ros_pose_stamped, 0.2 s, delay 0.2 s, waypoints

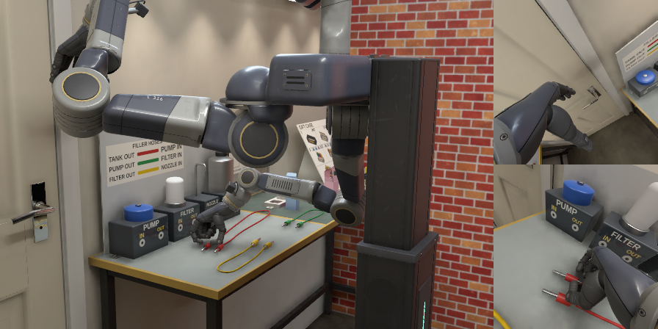R 510 -204 4, -10 33 -94, 97 26 -1, 11, tips 19 28 105, 18 65 107, 6 43 73, -10 40 65, -22 40 58. L 520 205 478, 0 0 -100, -100 0 0, 96, tips 15 12 123, 21 -106 124, 4 -106 125, -13 -107 122, -28 -104 102. Base. Camera -429 1026 534, 54 -82 -18, -84 -55 1
right_pose: {position: {x: 0.5097, y: -0.2037, z: 0.0045}, orientation: {x: -0.600, y: -0.781, z: -0.103, w: 0.143}}
right_gripper: {position: 0.0113}
right_thumb: {thumb_x: 0.0185, thumb_y: 0.0277, thumb_z: 0.1054}
right_index: {index_x: 0.0176, index_y: 0.0645, index_z: 0.1069}
right_middle: {middle_x: 0.0061, middle_y: 0.0434, middle_z: 0.0725}
right_ring: {ring_x: -0.0099, ring_y: 0.0404, ring_z: 0.0645}
right_little: {little_x: -0.0215, little_y: 0.0396, little_z: 0.0579}
left_pose: {position: {x: 0.5200, y: 0.2048, z: 0.4776}, orientation: {x: 0.707, y: -0.707, z: 0.000, w: 0.000}}
left_gripper: {position: 0.0960}
left_thumb: {thumb_x: 0.0151, thumb_y: 0.0120, thumb_z: 0.1231}
left_index: {index_x: 0.0211, index_y: -0.1056, index_z: 0.1242}
left_middle: {middle_x: 0.0040, middle_y: -0.1062, middle_z: 0.1253}
left_ring: {ring_x: -0.0125, ring_y: -0.1069, ring_z: 0.1215}
left_little: {little_x: -0.0281, little_y: -0.1044, little_z: 0.1022}
base: {forward: 0.0000, left: 0.0000, turn_left: 0.000}

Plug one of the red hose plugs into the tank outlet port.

right_pose: {position: {x: 0.5130, y: -0.2010, z: -0.0095}, orientation: {x: -0.597, y: -0.783, z: -0.104, w: 0.137}}
right_gripper: {position: 0.0121}
right_thumb: {thumb_x: 0.0158, thumb_y: 0.0273, thumb_z: 0.1069}
right_index: {index_x: 0.0167, index_y: 0.0662, index_z: 0.1075}
right_middle: {middle_x: 0.0060, middle_y: 0.0435, middle_z: 0.0746}
right_ring: {ring_x: -0.0099, ring_y: 0.0404, ring_z: 0.0667}
right_little: {little_x: -0.0214, little_y: 0.0391, little_z: 0.0594}
left_pose: {position: {x: 0.5211, y: 0.2045, z: 0.4774}, orientation: {x: 0.707, y: -0.707, z: 0.000, w: 0.000}}
base: {forward: -0.0001, left: 0.0004, turn_left: 0.001}
